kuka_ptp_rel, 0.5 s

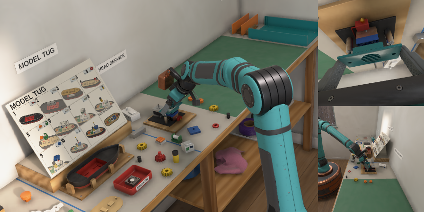R joints 7 10 102 29 41 -50, 847 -24 74, 52 25 -81, -44 90 0, 103. Camera -713 708 1051, 80 -35 -49, -46 -88 -12

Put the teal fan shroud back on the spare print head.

PTP_REL {A1 0.02, A2 0.32, A3 0.71, A4 0.60, A5 -0.88, A6 -0.80}
GRIP(97.0)
